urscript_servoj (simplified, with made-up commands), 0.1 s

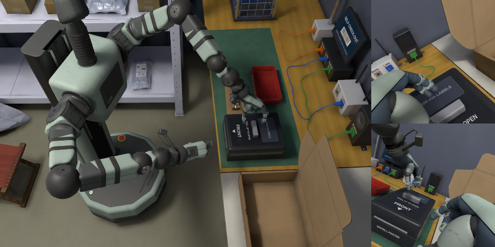R joints 126 54 47 117 7 3 -40, 522 -88 955, 7 61 -79, 89 32 33, 31, tips 13 9 105, 12 69 105, 5 37 62, -9 34 56. L joints 129 10 34 83 29 -3 20, 664 93 937, 16 -40 -90, -92 -40 1, 55, tips 13 -5 104, 20 -73 106, 5 -73 105, -8 -34 55. Torso joints 631. Base. Camera 696 -671 1995, -21 52 -83, 93 36 -2
right: servoj([2.1934, 0.9348, 0.8241, 2.0469, 0.1137, 0.0528, -0.6985])
right: rq_move(156)
right: set_thumb([0.013, 0.009, 0.105])
right: set_index([0.012, 0.069, 0.105])
right: set_middle([0.005, 0.037, 0.062])
right: set_ring([-0.009, 0.034, 0.056])
left: servoj([2.2569, 0.1816, 0.5948, 1.4407, 0.4978, -0.0570, 0.3470])
left: rq_move(80)
left: set_thumb([0.013, -0.005, 0.104])
left: set_index([0.020, -0.073, 0.106])
left: set_middle([0.005, -0.073, 0.105])
left: set_ring([-0.008, -0.034, 0.055])
set_torso([0.631])
set_base([0.000, 0.000, 0.0000])

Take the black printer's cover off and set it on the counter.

right: servoj([2.1045, 0.9117, 0.8118, 2.0096, 0.0124, 0.0363, -0.7905])
right: rq_move(157)
left: servoj([2.2588, 0.1826, 0.5952, 1.4439, 0.4980, -0.0560, 0.3476])
left: rq_move(78)
left: set_middle([0.005, -0.074, 0.105])
